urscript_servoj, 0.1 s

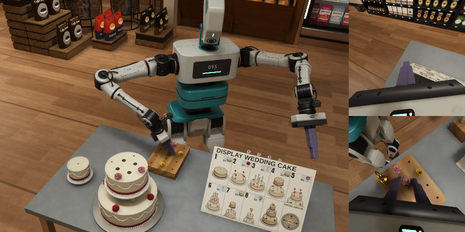R joints 78 82 -103 124 98 -57 -63, 306 -250 860, -6 42 -90, 99 13 -1, 42. L joints 109 28 -106 63 84 -53 39, 761 204 1131, 70 -6 -71, -6 -100 3, 0. Torso joints 393. Base. Camera 1504 -615 1979, -77 24 -59, 27 96 4
servoj([1.3617, 1.4255, -1.8010, 2.1655, 1.7072, -0.9977, -1.0984]) # right
rq_move(172) # right
servoj([1.9014, 0.4852, -1.8565, 1.1042, 1.4595, -0.9216, 0.6750]) # left
rq_move(255) # left
set_torso([0.393])
set_base([0.000, 0.000, 0.0000])

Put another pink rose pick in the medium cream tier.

servoj([1.3602, 1.4273, -1.7993, 2.1675, 1.7056, -0.9978, -1.0972]) # right
rq_move(212) # right
set_base([0.000, 0.000, 0.0003])
